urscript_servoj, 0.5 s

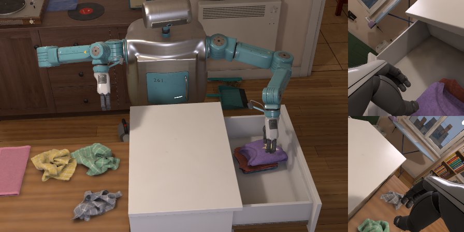R joints 124 72 -80 138 85 -91 66, 408 -260 342, 0 0 -100, 100 0 0, 30, tips 15 25 124, 21 69 125, 4 69 125. L joints 75 73 -61 102 69 -69 34, 535 406 180, -12 -4 -99, -99 -8 12, 34, tips 15 -22 124, 21 -71 125, 4 -71 126. Torso joints 241. Base. Camera 1986 -29 1600, -76 2 -65, 5 100 -2
servoj([2.1708, 1.2528, -1.4030, 2.4164, 1.4843, -1.5911, 1.1544]) # right
rq_move(176) # right
set_thumb([0.015, 0.025, 0.124]) # right
set_index([0.021, 0.069, 0.125]) # right
set_middle([0.004, 0.069, 0.125]) # right
servoj([1.3084, 1.2766, -1.0707, 1.7837, 1.2039, -1.2032, 0.5965]) # left
rq_move(166) # left
set_thumb([0.015, -0.022, 0.124]) # left
set_index([0.021, -0.071, 0.125]) # left
set_middle([0.004, -0.071, 0.126]) # left
set_torso([0.241])
set_base([0.000, 0.000, 0.0000])

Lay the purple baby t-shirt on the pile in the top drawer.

servoj([2.1714, 1.2531, -1.4024, 2.4169, 1.4854, -1.5914, 1.1547]) # right
rq_move(177) # right
set_index([0.021, 0.069, 0.126]) # right
set_middle([0.004, 0.069, 0.126]) # right
servoj([1.3331, 1.1340, -1.0704, 1.6204, 1.2954, -1.3030, 0.5964]) # left
rq_move(165) # left
set_index([0.021, -0.072, 0.126]) # left
